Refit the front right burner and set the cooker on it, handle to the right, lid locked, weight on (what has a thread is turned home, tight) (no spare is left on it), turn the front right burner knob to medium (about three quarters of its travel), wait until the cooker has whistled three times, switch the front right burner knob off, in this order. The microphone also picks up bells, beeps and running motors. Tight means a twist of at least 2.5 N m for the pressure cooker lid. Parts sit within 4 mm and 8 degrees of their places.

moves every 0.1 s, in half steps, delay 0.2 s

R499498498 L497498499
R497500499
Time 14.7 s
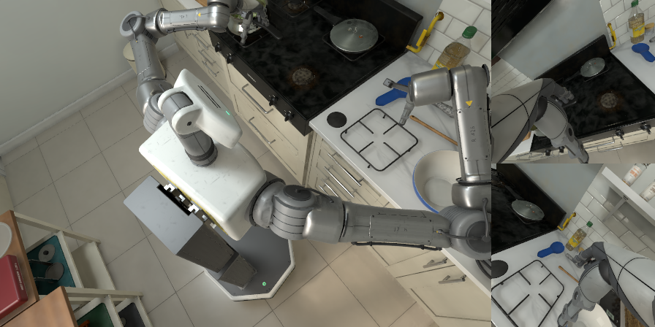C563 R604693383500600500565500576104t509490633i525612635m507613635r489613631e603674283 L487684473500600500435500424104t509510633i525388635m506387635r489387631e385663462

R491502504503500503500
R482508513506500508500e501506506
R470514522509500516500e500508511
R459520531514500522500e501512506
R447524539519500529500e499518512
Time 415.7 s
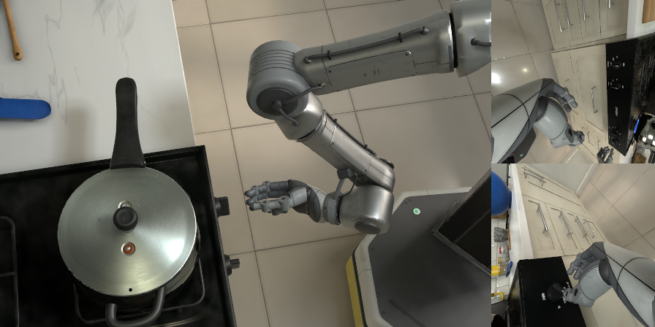C565 R518813372402500480486573567027t515529634i526573635m507572635r489544571e524736396 L614796236435500576538413532050t513482634i526416636m507416636r489457571e733746244

hold
hold
hold
hold
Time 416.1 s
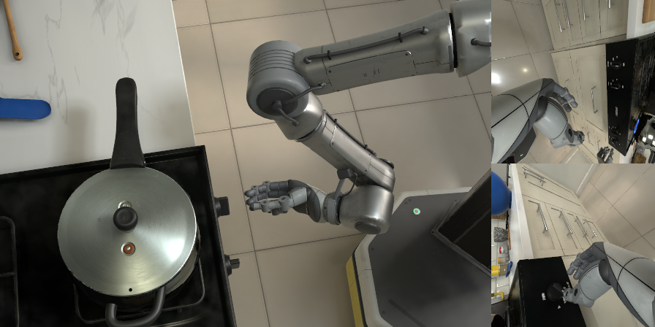C565 R518813372402500480486573567027t515529634i526573635m507572635r489544571e524736396 L614796236435500576538413532050t513482634i526416636m507416636r489457571e733746244

hold
hold
hold
hold
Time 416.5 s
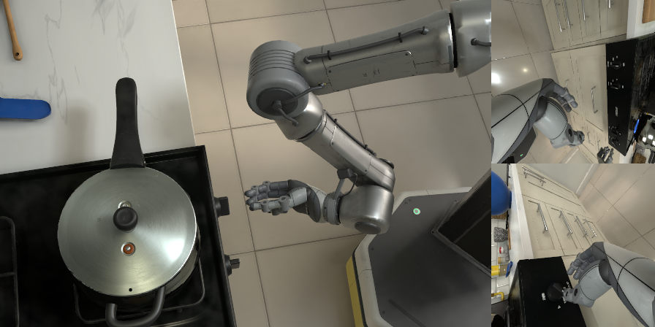C565 R518813372402500480486573567027t515529634i526573635m507572635r489544571e524736396 L614796236435500576538413532050t513482634i526416636m507416636r489457571e733746244

hold
hold
hold
hold
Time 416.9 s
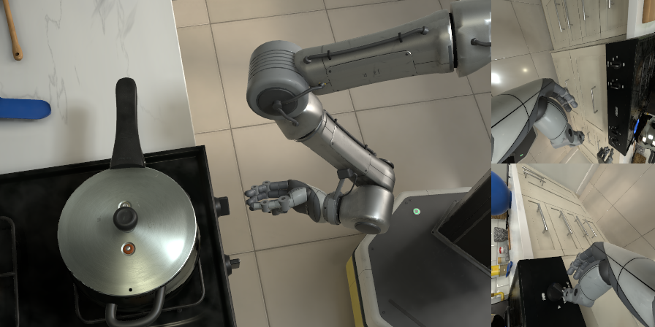C565 R518813372402500480486573567027t515529634i526573635m507572635r489544571e524736396 L614796236435500576538413532050t513482634i526416636m507416636r489457571e733746244

hold
hold
hold
hold
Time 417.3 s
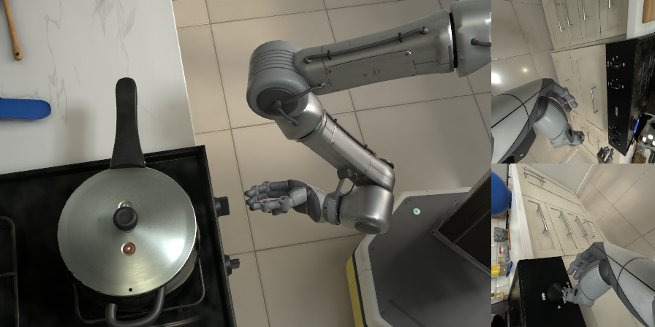C565 R518813372402500480486573567027t515529634i526573635m507572635r489544571e524736396 L614796236435500576538413532050t513482634i526416636m507416636r489457571e733746244

hold
hold
hold
hold
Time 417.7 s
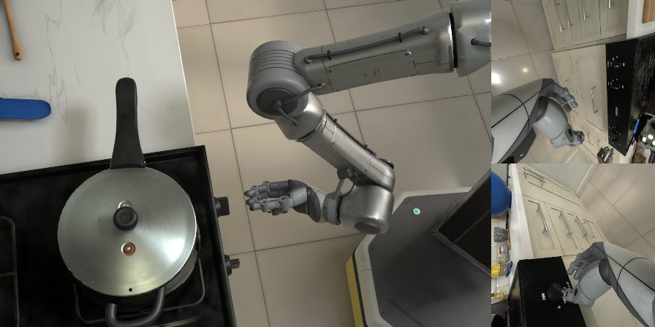C565 R518813372402500480486573567027t515529634i526573635m507572635r489544571e524736396 L614796236435500576538413532050t513482634i526416636m507416636r489457571e733746244

hold
hold
hold
hold
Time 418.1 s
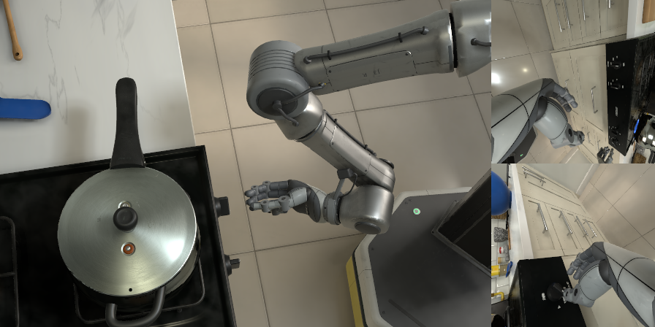C565 R518813372402500480486573567027t515529634i526573635m507572635r489544571e524736396 L614796236435500576538413532050t513482634i526416636m507416636r489457571e733746244

hold
hold
hold
hold
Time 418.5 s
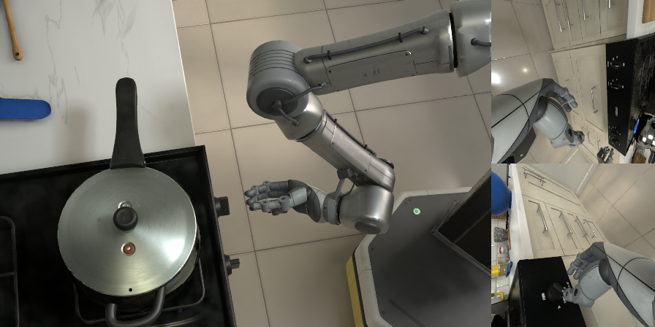C565 R518813372402500480486573567027t515529634i526573635m507572635r489544571e524736396 L614796236435500576538413532050t513482634i526416636m507416636r489457571e733746244

hold
hold
hold
hold
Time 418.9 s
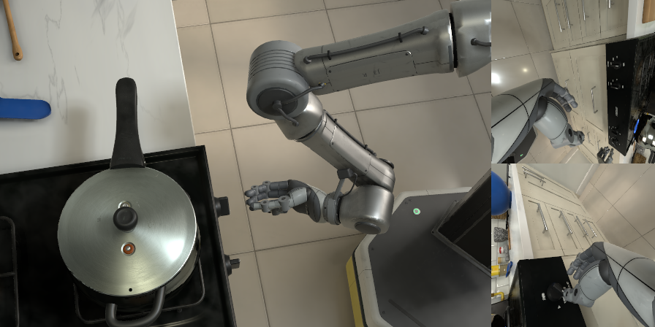C565 R518813372402500480486573567027t515529634i526573635m507572635r489544571e524736396 L614796236435500576538413532050t513482634i526416636m507416636r489457571e733746244

hold
hold
hold
hold
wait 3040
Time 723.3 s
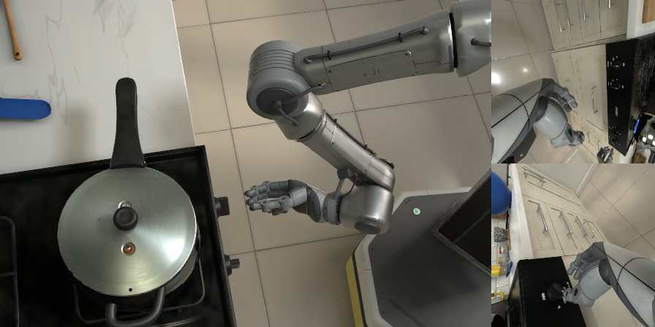C565 R518813372402500480486573567027t515529634i526573635m507572635r489544571e524736396 L614796236435500576538413532050t513482634i526416636m507416636r489457571e733746244

hold
hold
hold
hold
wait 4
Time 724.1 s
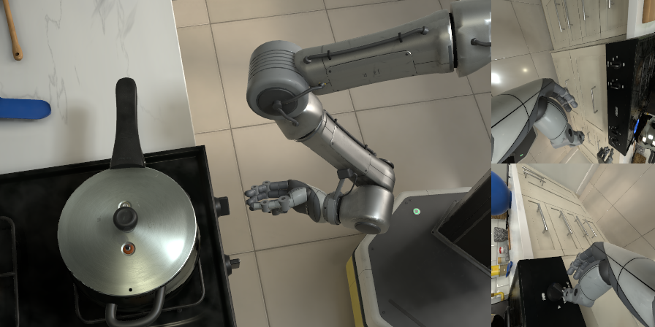C565 R518813372402500480486573567027t515529634i526573635m507572635r489544571e524736396 L614796236435500576538413532050t513482634i526416636m507416636r489457571e733746244

hold
hold
hold
hold
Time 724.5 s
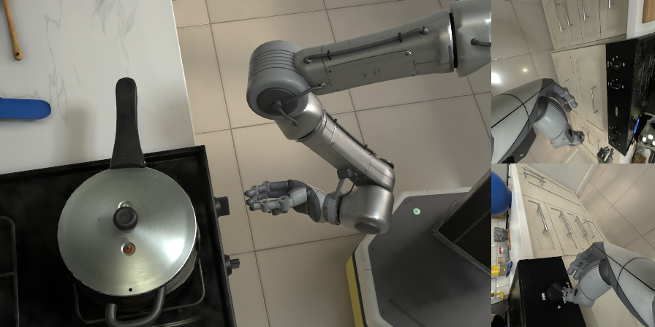C565 R518813372402500480486573567027t515529634i526573635m507572635r489544571e524736396 L614796236435500576538413532050t513482634i526416636m507416636r489457571e733746244

hold
hold
hold
hold
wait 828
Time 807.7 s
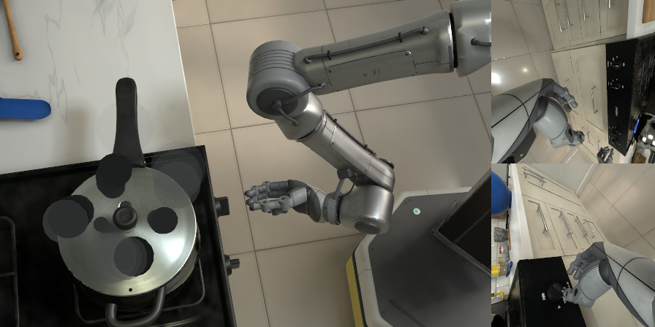C565 R518813372402500480486573567027t515529634i526573635m507572635r489544571e524736396 L614796236435500576538413532050t513482634i526416636m507416636r489457571e733746244

hold
hold
hold
hold
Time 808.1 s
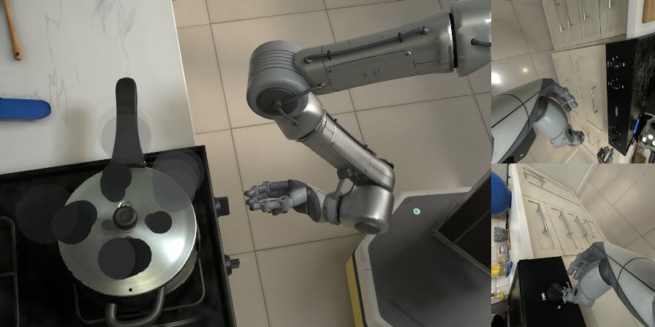C565 R518813372402500480486573567027t515529634i526573635m507572635r489544571e524736396 L614796236435500576538413532050t513482634i526416636m507416636r489457571e733746244

hold
hold
hold
hold
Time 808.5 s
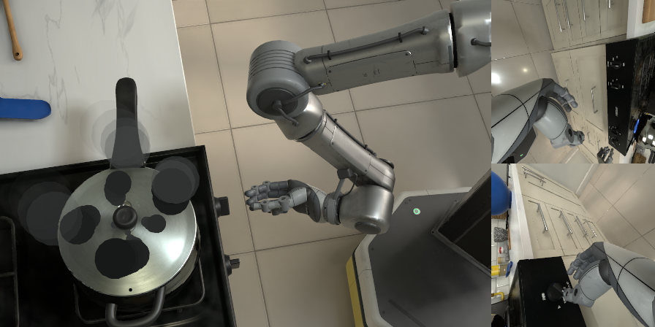C565 R518813372402500480486573567027t515529634i526573635m507572635r489544571e524736396 L614796236435500576538413532050t513482634i526416636m507416636r489457571e733746244

hold
hold
hold
hold
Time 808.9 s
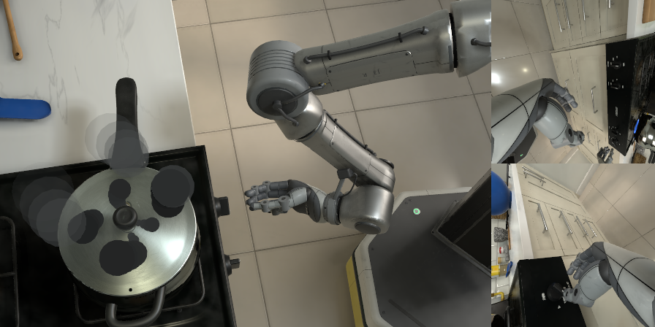C565 R518813372402500480486573567027t515529634i526573635m507572635r489544571e524736396 L614796236435500576538413532050t513482634i526416636m507416636r489457571e733746244

hold
hold
hold
hold
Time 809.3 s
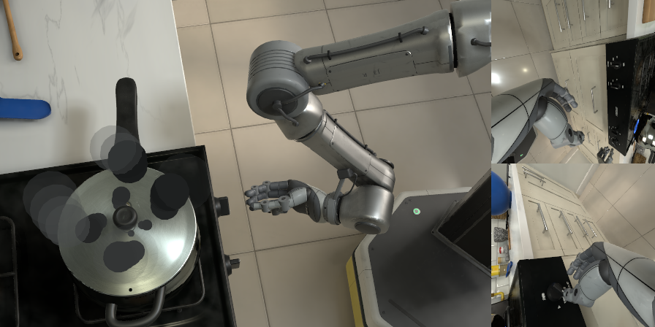C565 R518813372402500480486573567027t515529634i526573635m507572635r489544571e524736396 L614796236435500576538413532050t513482634i526416636m507416636r489457571e733746244

hold
hold
hold
hold
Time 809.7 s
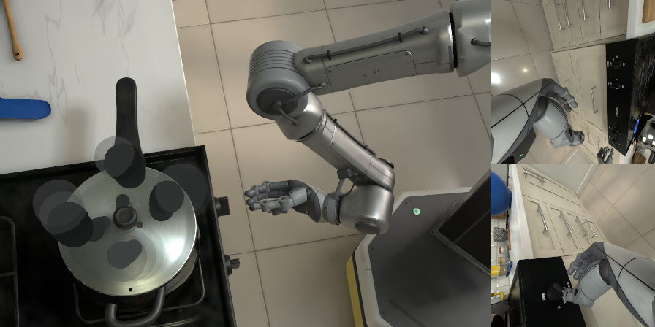C565 R518813372402500480486573567027t515529634i526573635m507572635r489544571e524736396 L614796236435500576538413532050t513482634i526416636m507416636r489457571e733746244

hold
hold
hold
hold
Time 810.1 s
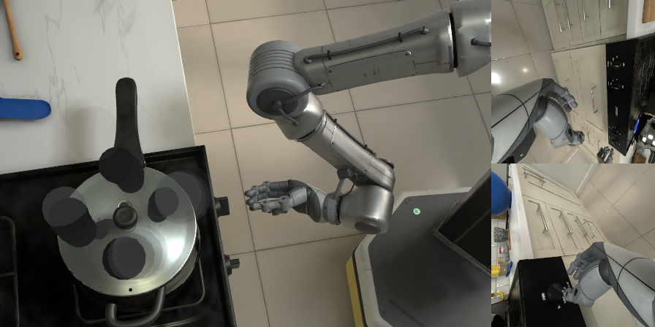C565 R518813372402500480486573567027t515529634i526573635m507572635r489544571e524736396 L614796236435500576538413532050t513482634i526416636m507416636r489457571e733746244

hold
hold
hold
hold
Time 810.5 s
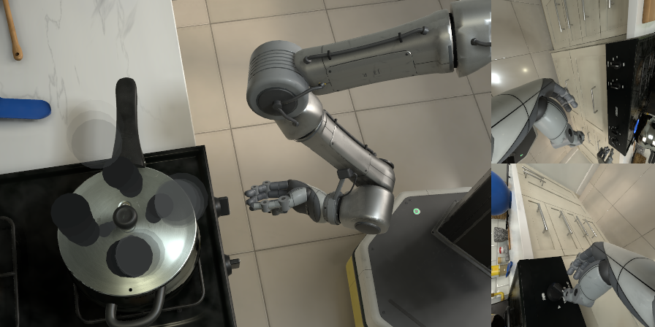C565 R518813372402500480486573567027t515529634i526573635m507572635r489544571e524736396 L614796236435500576538413532050t513482634i526416636m507416636r489457571e733746244

hold
hold
hold
hold
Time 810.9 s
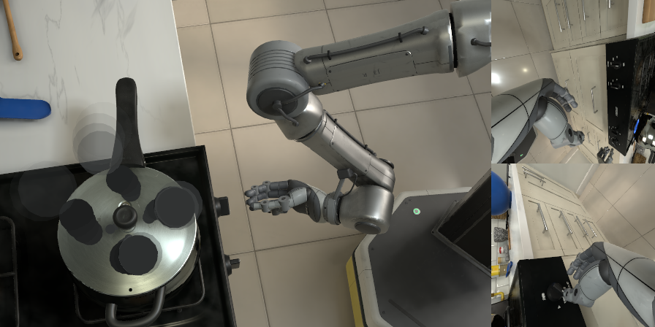C565 R518813372402500480486573567027t515529634i526573635m507572635r489544571e524736396 L614796236435500576538413532050t513482634i526416636m507416636r489457571e733746244

hold
hold
hold
hold
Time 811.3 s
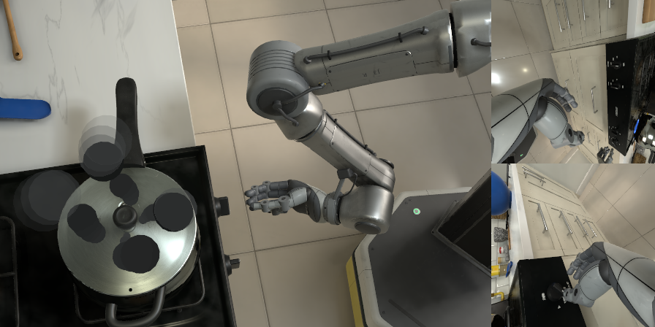C565 R518813372402500480486573567027t515529634i526573635m507572635r489544571e524736396 L614796236435500576538413532050t513482634i526416636m507416636r489457571e733746244

hold
hold
hold
hold
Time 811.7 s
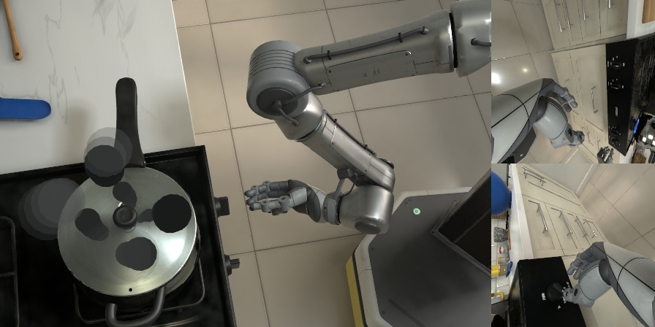C565 R518813372402500480486573567027t515529634i526573635m507572635r489544571e524736396 L614796236435500576538413532050t513482634i526416636m507416636r489457571e733746244

hold
hold
hold
hold
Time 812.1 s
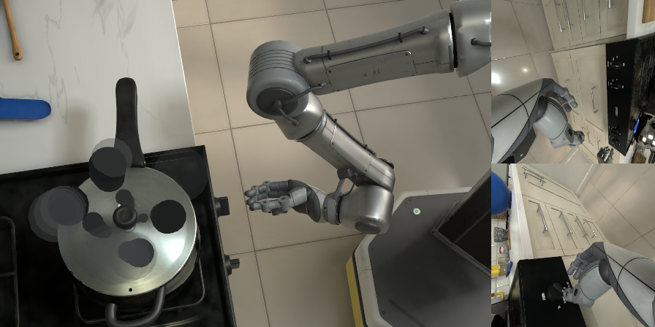C565 R518813372402500480486573567027t515529634i526573635m507572635r489544571e524736396 L614796236435500576538413532050t513482634i526416636m507416636r489457571e733746244

hold
hold
hold
hold
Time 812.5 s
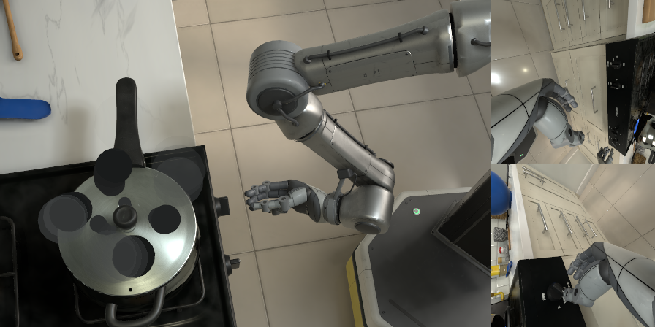C565 R518813372402500480486573567027t515529634i526573635m507572635r489544571e524736396 L614796236435500576538413532050t513482634i526416636m507416636r489457571e733746244

hold
hold
hold
hold
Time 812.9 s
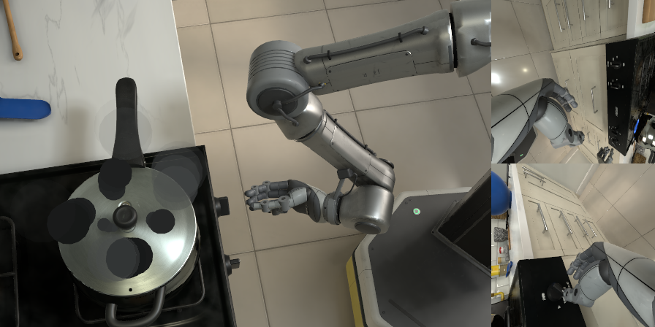C565 R518813372402500480486573567027t515529634i526573635m507572635r489544571e524736396 L614796236435500576538413532050t513482634i526416636m507416636r489457571e733746244

hold
hold
hold
hold
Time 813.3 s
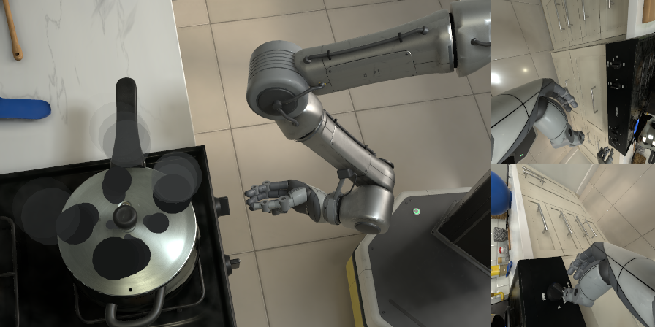C565 R518813372402500480486573567027t515529634i526573635m507572635r489544571e524736396 L614796236435500576538413532050t513482634i526416636m507416636r489457571e733746244

hold
hold
hold
hold
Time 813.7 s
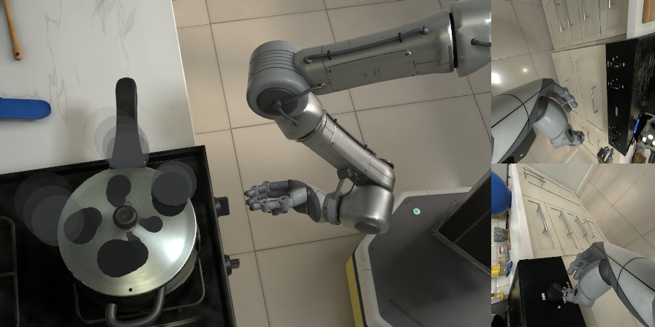C565 R518813372402500480486573567027t515529634i526573635m507572635r489544571e524736396 L614796236435500576538413532050t513482634i526416636m507416636r489457571e733746244

hold
hold
hold
hold
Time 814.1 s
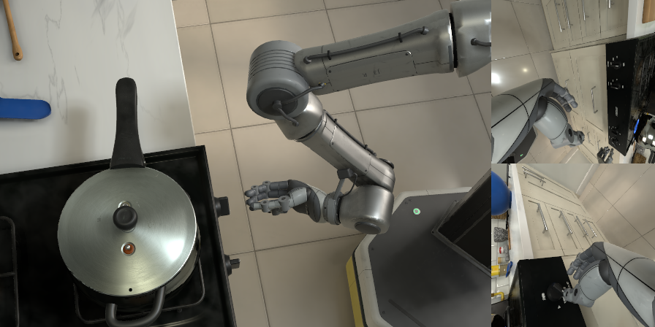C565 R518813372402500480486573567027t515529634i526573635m507572635r489544571e524736396 L614796236435500576538413532050t513482634i526416636m507416636r489457571e733746244

hold
hold
hold
hold
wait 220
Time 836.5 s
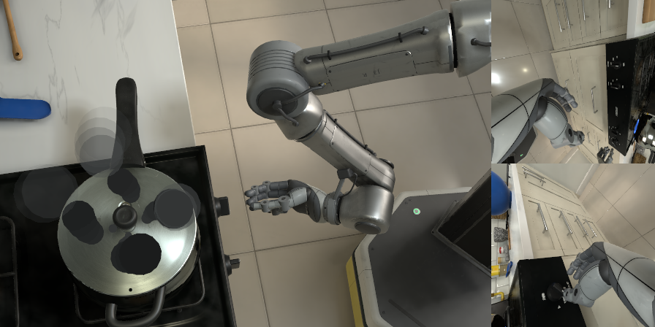C565 R518813372402500480486573567027t515529634i526573635m507572635r489544571e524736396 L614796236435500576538413532050t513482634i526416636m507416636r489457571e733746244

hold
hold
hold
hold
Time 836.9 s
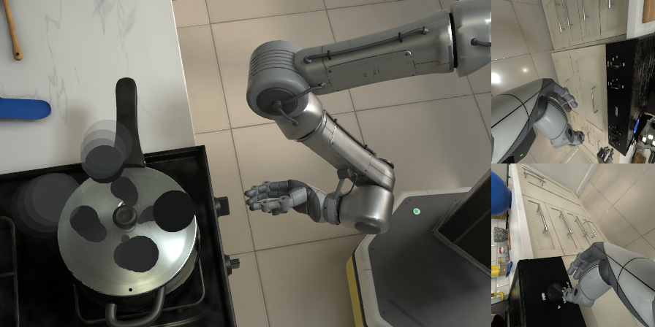C565 R518813372402500480486573567027t515529634i526573635m507572635r489544571e524736396 L614796236435500576538413532050t513482634i526416636m507416636r489457571e733746244

hold
hold
hold
hold
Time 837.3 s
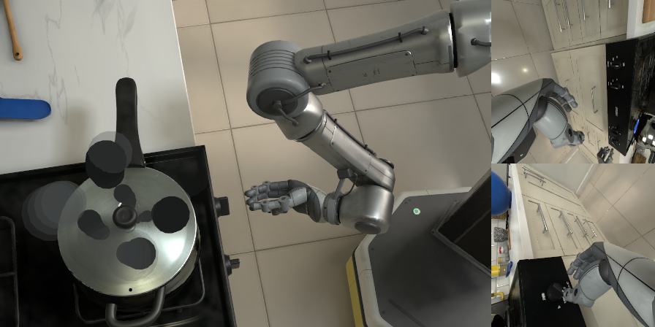C565 R518813372402500480486573567027t515529634i526573635m507572635r489544571e524736396 L614796236435500576538413532050t513482634i526416636m507416636r489457571e733746244

hold
hold
hold
hold
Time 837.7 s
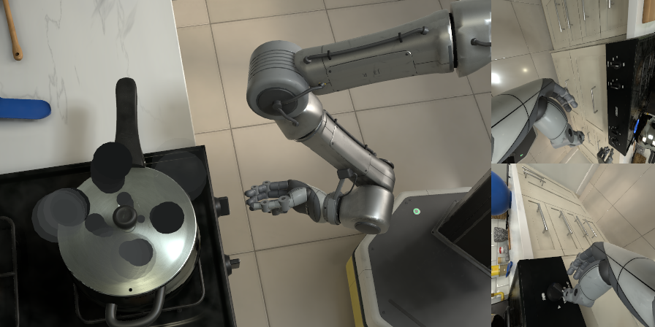C565 R518813372402500480486573567027t515529634i526573635m507572635r489544571e524736396 L614796236435500576538413532050t513482634i526416636m507416636r489457571e733746244

hold
hold
hold
hold
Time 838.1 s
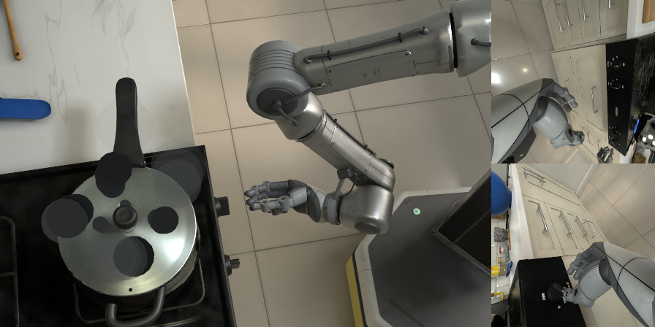C565 R518813372402500480486573567027t515529634i526573635m507572635r489544571e524736396 L614796236435500576538413532050t513482634i526416636m507416636r489457571e733746244

hold
hold
hold
hold
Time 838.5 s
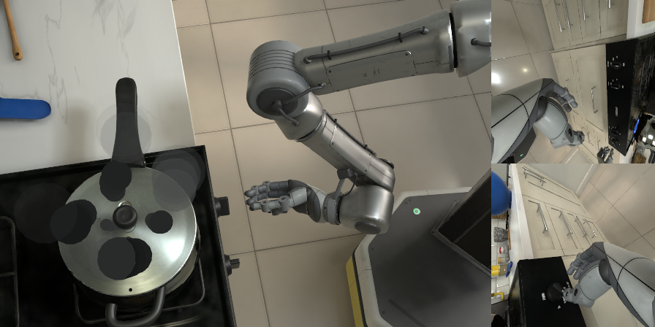C565 R518813372402500480486573567027t515529634i526573635m507572635r489544571e524736396 L614796236435500576538413532050t513482634i526416636m507416636r489457571e733746244

hold
hold
hold
hold
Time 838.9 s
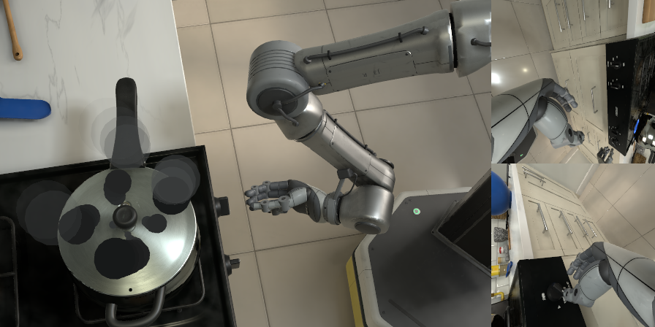C565 R518813372402500480486573567027t515529634i526573635m507572635r489544571e524736396 L614796236435500576538413532050t513482634i526416636m507416636r489457571e733746244

hold
hold
hold
hold
